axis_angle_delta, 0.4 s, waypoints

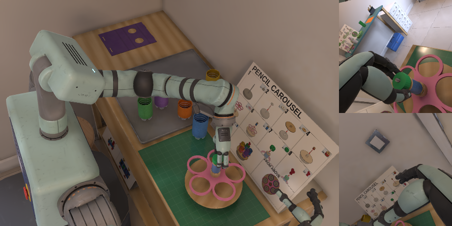R 495 -403 367, 24 97 -6, 90 -25 -37, 81, tips 13 -10 103, 18 89 104, 3 90 105. L 474 -146 182, 0 1 -100, 36 93 1, 34, tips 15 -16 104, 18 -63 105, 3 -61 105. Base. Camera 49 -641 1116, 30 58 -75, 89 -45 1

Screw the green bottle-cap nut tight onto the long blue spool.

right position: -0.1 0.0 0.0
left position: -0.1 0.0 0.1; rotation: -0.01 0.00 1.00 44.2; gripper: 3.9; thumb: -0.2 0.2 0.0; index: 0.0 -0.3 0.0; middle: 0.0 -0.3 0.0
base: 0.0 0.0 0.0
